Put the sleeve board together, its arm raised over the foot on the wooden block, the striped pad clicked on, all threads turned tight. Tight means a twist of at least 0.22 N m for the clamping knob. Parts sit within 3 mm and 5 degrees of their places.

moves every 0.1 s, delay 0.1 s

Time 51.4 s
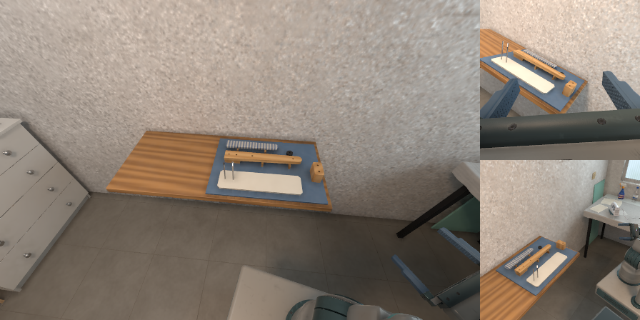C545 R599610288466508594585461534110e580527232

hold
B504500501
B516500504
B532500509
B546501514
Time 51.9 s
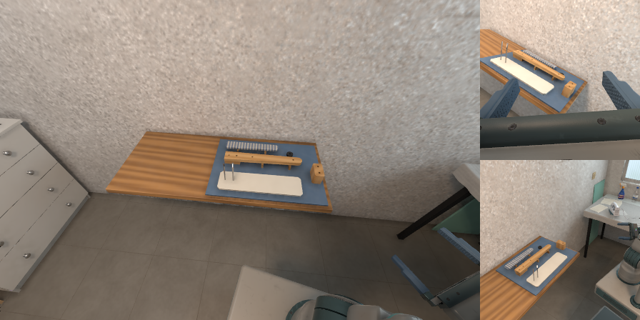C545 R599610289466507594585461534110e580527232

B556501517
B561501518
B562501517
B557501517
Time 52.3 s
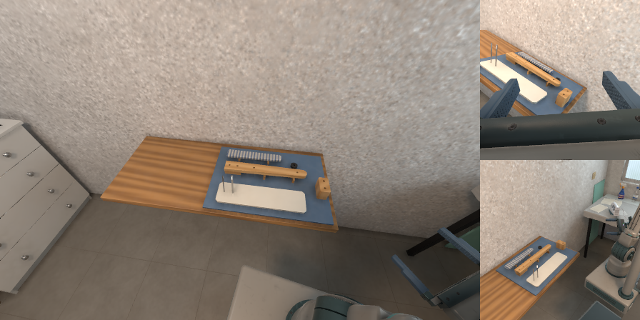C546 R599610288466508594585461534110e579527229

B547501513
B532500508
B516500503
hold
